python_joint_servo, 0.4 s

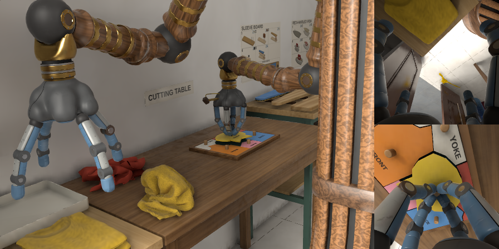R joints 39 6 -26 94 3 -100 55, 564 -375 54, -1 0 -100, 38 -92 -1, 8, tips 0 -13 178, 14 0 179, 0 14 178, -13 0 179. L joints -28 50 111 133 -47 -104 -17, 302 516 241, 0 0 -100, 0 -100 0, 195, tips 0 110 179, 110 0 179, 0 -110 179, -110 0 179. Torso joints 524. Base. Camera -351 898 514, 65 -72 -26, -75 -66 -6
right.servo_j([0.687, 0.113, -0.457, 1.635, 0.054, -1.741, 0.956])
right.gripper.move(0.008)
right.move_thumb(0.000, -0.013, 0.178)
right.move_index(0.014, 0.000, 0.179)
right.move_middle(0.000, 0.014, 0.178)
right.move_ring(-0.013, 0.000, 0.179)
left.servo_j([-0.491, 0.873, 1.939, 2.327, -0.827, -1.812, -0.305])
left.gripper.move(0.195)
left.move_thumb(0.000, 0.110, 0.179)
left.move_index(0.110, 0.000, 0.179)
left.move_middle(0.000, -0.110, 0.179)
left.move_ring(-0.110, 0.000, 0.179)
torso.move(0.524)
base.move(0.000, 0.000, 0.000)

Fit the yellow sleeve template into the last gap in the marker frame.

right.servo_j([0.685, 0.107, -0.455, 1.606, 0.047, -1.701, 0.948])
right.gripper.move(0.000)
right.move_thumb(0.000, -0.001, 0.170)
right.move_index(-0.008, 0.001, 0.166)
right.move_middle(-0.001, -0.005, 0.166)
right.move_ring(0.010, 0.002, 0.165)
